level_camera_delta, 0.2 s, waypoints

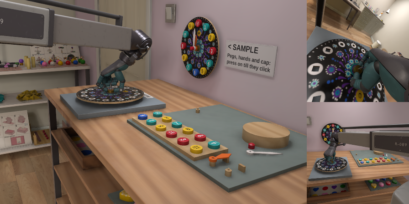R -159 307 1191, 0 100 -1, -100 0 7, 4, tips 17 29 104, 19 65 105, 6 33 80, -8 29 72, -16 30 63. Base. Camera 350, 1 27 96, 100 -2 0

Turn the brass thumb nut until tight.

R500500500500547500496t502510496i501490496m500499496r500499496l501499497 B500500500
